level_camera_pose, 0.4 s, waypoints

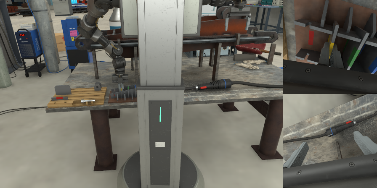R 569 215 1363, 0 100 0, -100 0 8, 110. L -165 630 1418, 0 100 0, 100 0 5, 6. Base. Camera 678, -1 42 91, 100 4 0
R642554591500600500400500508110 L459658604500600500600500505006 B500500500

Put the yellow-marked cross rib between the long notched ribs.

L459658605500600500600500505022
